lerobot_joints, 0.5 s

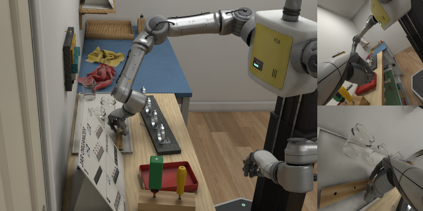R joints 81 36 -112 68 -110 75 -60, 651 -275 25, -15 -8 -99, 45 -89 0, 9, tips 17 33 122, 18 69 123, 7 47 80, -11 44 71. L joints 7 79 -13 104 143 -75 -87, 431 372 193, -3 -47 -88, 6 88 -47, 0, tips 19 -53 132, 24 -61 136, 6 -49 132, -11 -55 131. Torso joints 816. Camera 1207 1177 968, -41 -79 -46, -90 43 6
{"right_j1.pos": 80.5, "right_j2.pos": 36.4, "right_j3.pos": -111.9, "right_j4.pos": 68.1, "right_j5.pos": -109.7, "right_j6.pos": 74.5, "right_j7.pos": -60.4, "right_grip.pos": 9, "right_thumb_x.pos": 16.8, "right_thumb_y.pos": 32.7, "right_thumb_z.pos": 121.8, "right_index_x.pos": 18.3, "right_index_y.pos": 69.2, "right_index_z.pos": 123.4, "right_middle_x.pos": 6.9, "right_middle_y.pos": 46.8, "right_middle_z.pos": 80.3, "right_ring_x.pos": -10.6, "right_ring_y.pos": 43.6, "right_ring_z.pos": 71.2, "left_j1.pos": 7.3, "left_j2.pos": 78.7, "left_j3.pos": -13.2, "left_j4.pos": 104.5, "left_j5.pos": 142.9, "left_j6.pos": -74.6, "left_j7.pos": -86.6, "left_grip.pos": 0, "left_thumb_x.pos": 19.1, "left_thumb_y.pos": -53.3, "left_thumb_z.pos": 132.3, "left_index_x.pos": 24.0, "left_index_y.pos": -61.3, "left_index_z.pos": 136.2, "left_middle_x.pos": 5.6, "left_middle_y.pos": -48.6, "left_middle_z.pos": 132.1, "left_ring_x.pos": -11.4, "left_ring_y.pos": -55.1, "left_ring_z.pos": 131.2, "t1.pos": 815.9}

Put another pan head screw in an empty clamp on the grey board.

{"right_j1.pos": 80.5, "right_j2.pos": 36.4, "right_j3.pos": -111.9, "right_j4.pos": 68.1, "right_j5.pos": -109.7, "right_j6.pos": 74.4, "right_j7.pos": -60.4, "right_grip.pos": 2, "right_thumb_x.pos": 17.5, "right_thumb_y.pos": 38.0, "right_thumb_z.pos": 121.8, "right_index_x.pos": 18.8, "right_index_y.pos": 62.6, "right_index_z.pos": 123.5, "right_middle_x.pos": 7.0, "right_middle_y.pos": 46.9, "right_middle_z.pos": 79.7, "right_ring_x.pos": -10.6, "right_ring_y.pos": 43.4, "right_ring_z.pos": 71.1, "left_j1.pos": 7.3, "left_j2.pos": 78.7, "left_j3.pos": -13.2, "left_j4.pos": 104.4, "left_j5.pos": 142.9, "left_j6.pos": -74.6, "left_j7.pos": -86.6, "left_grip.pos": 0, "left_thumb_x.pos": 21.1, "left_thumb_y.pos": -74.3, "left_thumb_z.pos": 121.3, "left_index_x.pos": 21.4, "left_index_y.pos": -42.3, "left_index_z.pos": 128.0, "left_middle_x.pos": 5.6, "left_middle_y.pos": -46.7, "left_middle_z.pos": 131.1, "left_ring_x.pos": -11.4, "left_ring_y.pos": -55.1, "left_ring_z.pos": 131.2, "t1.pos": 815.9}
